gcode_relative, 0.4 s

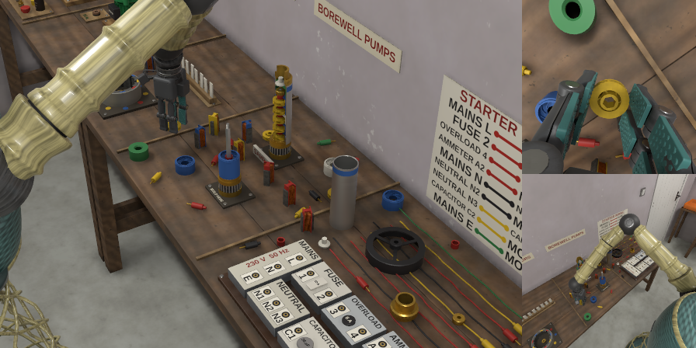R 698 51 95, 0 0 -100, 94 34 0, 37. Base. Camera -386 -1409 1248, 56 58 -59, 72 -70 -1

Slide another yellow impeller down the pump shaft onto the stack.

G91 G1 X-4.8 Y-59.6 Z58.4 A-0.3 B0.0 C-0.8 S27.6
